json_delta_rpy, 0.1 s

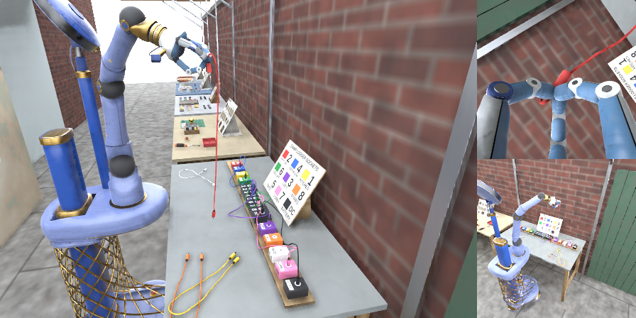R 423 -338 1564, 81 -37 -47, 13 88 -47, 0, tips 0 -10 133, 6 2 131, -5 7 135. Base. Camera 344 -1199 1618, 17 91 -38, 98 -19 -2

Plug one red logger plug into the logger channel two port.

{}
